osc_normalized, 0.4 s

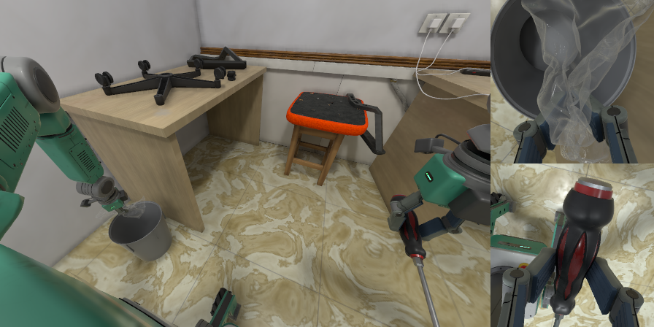R 365 -171 756, 0 0 -100, -1 -100 0, 30. L 297 692 398, 14 21 -97, 56 79 25, 3. Base. Head 23 40. Camera 120 35 1024, 70 30 -65, 39 -92 0

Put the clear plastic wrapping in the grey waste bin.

[0.000, 0.000, 0.000, 0.000, 0.000, 0.000, 1.00, 0.044, 0.093, -0.583, 0.002, -0.005, 0.000, 0.90, 0.000, 0.000, 0.000, 0.000, 0.000]
